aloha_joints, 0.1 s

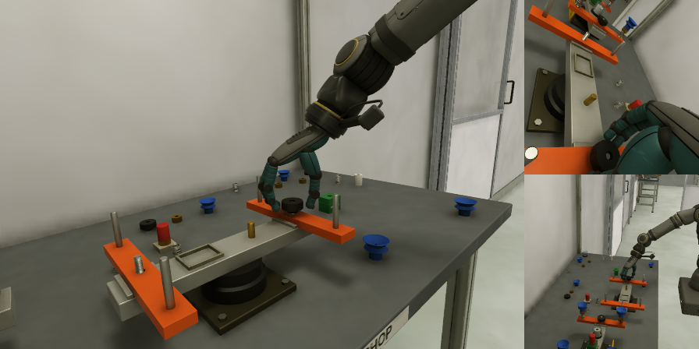R joints 11 10 18 117 40 32 -72, 467 118 96, -1 -1 -100, 68 73 -1, 38, tips 13 14 104, 18 65 106, 4 64 105. Torso joints 518. Base. Camera 159 423 247, 76 -61 -23, -64 -77 -6
[0.201, 0.175, 0.317, 2.035, 0.700, 0.555, -1.258, 0.47, 0.013, 0.014, 0.104, 0.018, 0.065, 0.106, 0.004, 0.064, 0.105, 0.518, 0.000, 0.000, 0.000]

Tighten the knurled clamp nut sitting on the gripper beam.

[0.277, 0.389, 0.359, 1.762, 0.617, 0.980, -1.727, 0.48, 0.013, 0.014, 0.104, 0.018, 0.066, 0.106, 0.004, 0.064, 0.105, 0.518, 0.000, 0.000, 0.000]
